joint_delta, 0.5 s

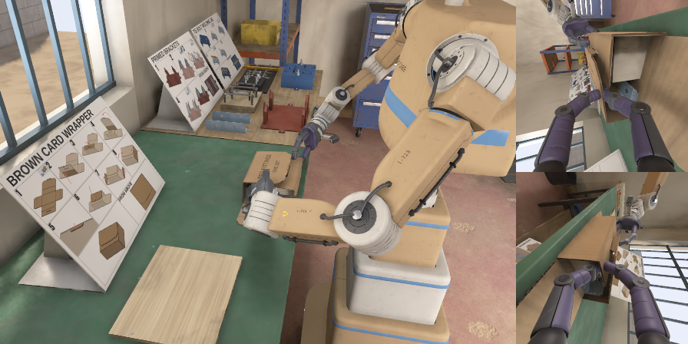R joints 16 47 -59 101 -14 15 35, 333 -80 66, 33 91 -25, 16 21 96, 0, tips 0 -5 145, 0 8 145. L joints 31 35 -48 75 -47 29 19, 395 85 76, 13 -96 -25, -2 25 -97, 0, tips 0 6 145, 0 -7 145. Torso joints 536. Base. Camera 259 987 664, 15 -84 -52, -98 -19 2

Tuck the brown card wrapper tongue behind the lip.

R497502501502502496501500t500530478i500458466 L508493488476498509486500t500472481i500544463 B500500500
